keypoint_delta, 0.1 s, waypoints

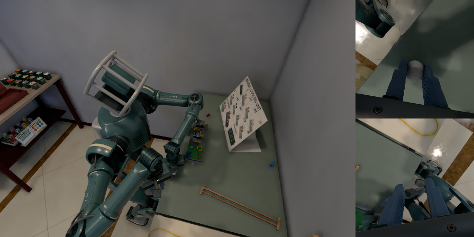R -101 737 359, 0 100 0, -89 -1 -45, 31. L -45 966 571, 0 100 -1, 97 0 24, 23. Base. Camera 1011, -2 69 72, 100 2 0

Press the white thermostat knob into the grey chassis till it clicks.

R500500500500500500500500499 L560450599479500491521500513
